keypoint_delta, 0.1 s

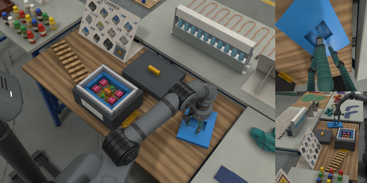R 316 1298 726, -1 100 0, 96 0 -29, 56. Base. Camera 1345, 1 81 59, 100 -2 0

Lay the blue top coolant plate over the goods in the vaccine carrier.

R509498510515501500489499500
